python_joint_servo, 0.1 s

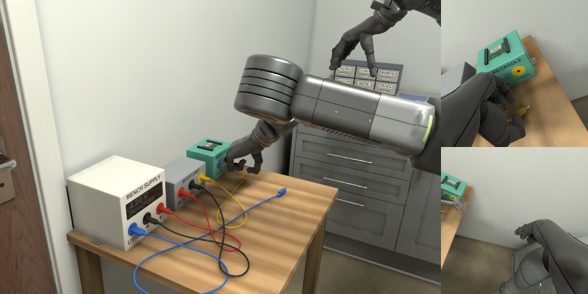R joints 127 29 -80 112 -94 98 -98, 433 -57 303, 0 0 -100, 100 0 0, 96, tips 15 -12 123, 21 106 124, 4 106 125, -13 107 122, -28 104 102. L joints 114 38 -125 104 56 -61 111, 572 195 23, 6 -13 -99, -89 -46 1, 9, tips 17 -30 106, 18 -64 108, 7 -44 75, -10 -41 66, -21 -39 59. Torso joints 207. Base. Camera -91 867 501, 69 -61 -39, -66 -75 1
right.servo_j([2.218, 0.511, -1.402, 1.955, -1.634, 1.712, -1.712])
right.gripper.move(0.096)
right.move_thumb(0.015, -0.012, 0.123)
right.move_index(0.021, 0.106, 0.124)
right.move_middle(0.004, 0.106, 0.125)
right.move_ring(-0.013, 0.107, 0.122)
right.move_little(-0.028, 0.104, 0.102)
left.servo_j([1.998, 0.662, -2.182, 1.821, 0.970, -1.073, 1.929])
left.gripper.move(0.009)
left.move_thumb(0.017, -0.030, 0.106)
left.move_index(0.018, -0.064, 0.108)
left.move_middle(0.007, -0.044, 0.075)
left.move_ring(-0.010, -0.041, 0.066)
left.move_little(-0.021, -0.039, 0.059)
torso.move(0.207)
base.move(0.000, 0.000, 0.000)

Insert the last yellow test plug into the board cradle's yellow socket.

left.servo_j([1.994, 0.658, -2.182, 1.824, 0.963, -1.089, 1.952])
left.move_thumb(0.017, -0.030, 0.107)
left.move_index(0.017, -0.064, 0.108)
left.move_ring(-0.010, -0.041, 0.067)
base.move(0.000, 0.000, -0.001)
